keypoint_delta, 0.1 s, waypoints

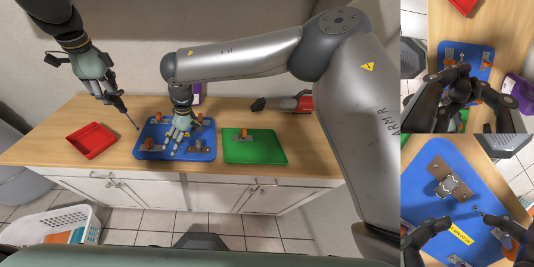R -59 437 375, 0 100 1, -64 0 -77, 43, tips 0 -31 128, 23 101 131, 0 30 131, -23 103 129. L -285 233 393, -4 97 25, -3 -26 97, 24, tips 0 10 144, 23 -3 147, 0 -31 146, -23 11 141. Base. Camera 542, 0 74 68, 100 0 0

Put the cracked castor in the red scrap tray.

R531497500523500470474499528t500499500i500502498m500500500r500500500 L500500500501503486500495514t500486494i500500500m500524492r500501499 B500500500
